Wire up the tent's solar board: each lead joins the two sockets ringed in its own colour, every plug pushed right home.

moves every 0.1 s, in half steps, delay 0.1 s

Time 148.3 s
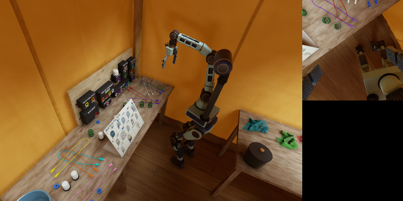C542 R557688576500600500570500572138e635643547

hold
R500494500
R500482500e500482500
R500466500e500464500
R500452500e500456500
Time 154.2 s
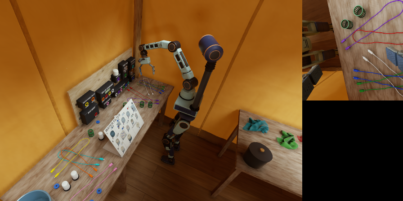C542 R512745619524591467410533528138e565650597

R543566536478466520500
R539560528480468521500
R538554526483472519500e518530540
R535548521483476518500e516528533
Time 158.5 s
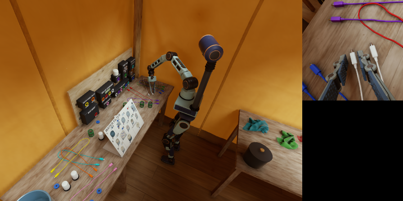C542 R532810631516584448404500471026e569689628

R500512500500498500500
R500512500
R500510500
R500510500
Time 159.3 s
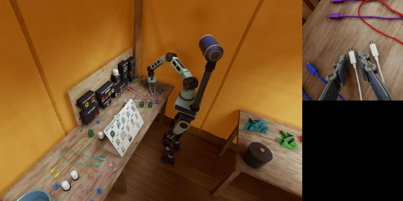C542 R532813631516584448405500470026e568692628

hold
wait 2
R502500501
R501498503498502499474
hold
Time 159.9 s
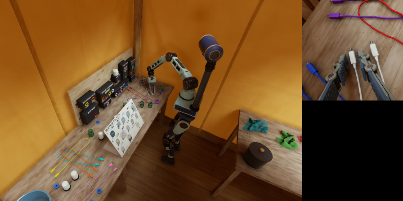C542 R532813631516584448405500470026e568692628

R499502502
hold
hold
hold
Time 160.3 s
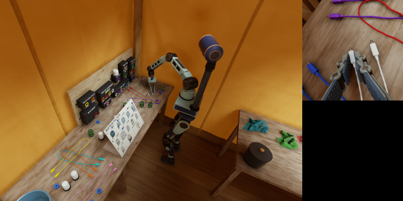C542 R532812631516583447404500471012e568692628

hold
R500478500
R496452501
R484422503501506503500
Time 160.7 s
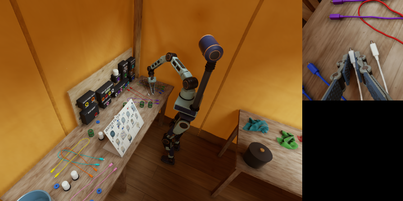C542 R532811631516583447404500471012e569691628

R469404504500514500500
R450396510498520499500
R432398513498526499500
R427400515498530499500
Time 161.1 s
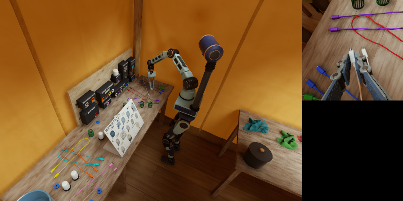C542 R525791633510584447402500480012e571679625

R427400515498534499500
R433398517497536501500
R440394521499540502500
R449390525499542502500
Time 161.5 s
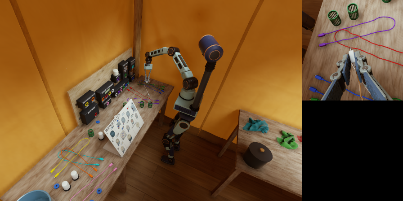C542 R510769636497583445400500505012e570673621

R461386527497542501500
R472384531492544504500
R483382532487546506500
R495382534484546509500
